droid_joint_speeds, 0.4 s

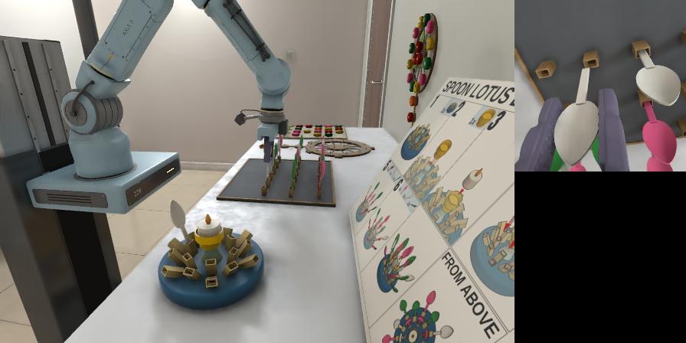R joints 2 37 13 109 -22 46 5, 529 67 100, -8 1 -100, 1 100 1, 31. Torso joints 518. Camera 663 -674 315, -21 92 -33, 98 21 -4

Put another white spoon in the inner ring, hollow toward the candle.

[0.39, -0.23, -0.11, 0.02, 0.17, 0.29, 0.14, 0.57, 0.001]
